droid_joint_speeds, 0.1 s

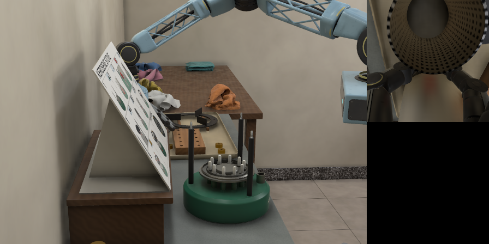R joints 25 69 49 75 -48 64 -172, 843 32 830, -11 6 -99, -93 -36 8, 26, tips 0 -27 175, 30 125 157, 0 23 178, -30 125 157. Torso joints 523. Base. Camera 241 1598 1369, 25 -92 -29, -96 -27 0

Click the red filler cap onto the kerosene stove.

[0.00, 0.00, 0.00, 0.00, 0.00, 0.00, 0.00, 0.93, 0.000, 0.031, -0.019, 0.000, -0.041, 0.031, 0.000, -0.045, -0.008, 0.000, -0.035, 0.024, 0.000, 0.000, 0.000, 0.00]
